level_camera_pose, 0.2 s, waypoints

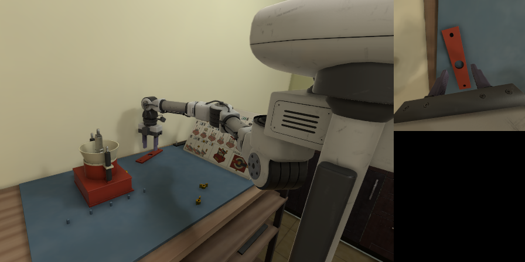R -211 400 937, 0 100 0, 92 0 -40, 54. Base. Camera 1362, 2 30 95, 100 -7 0
R447600484500600500592500460054 B500500500

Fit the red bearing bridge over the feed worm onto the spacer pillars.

hold
